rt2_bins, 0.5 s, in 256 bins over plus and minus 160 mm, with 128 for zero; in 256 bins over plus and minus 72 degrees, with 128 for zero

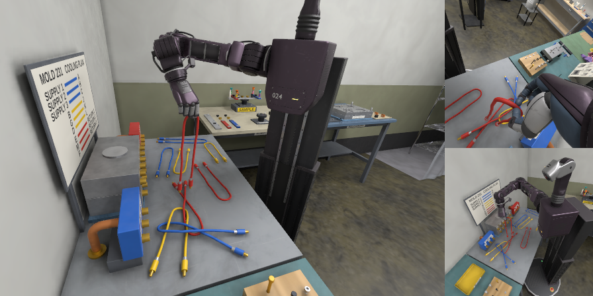R 344 -226 359, -21 -21 -95, 22 94 -25, 2, tips 14 26 91, 16 43 92, 6 38 52, -9 36 47, -18 35 43. Base. Camera 818 218 572, -75 -49 -44, -57 82 7

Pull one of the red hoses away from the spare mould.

0 74 159 122 83 157 83 255 128 128 128 128 128 128 128 128 128 128 128 128 128 128 128 128 128 128
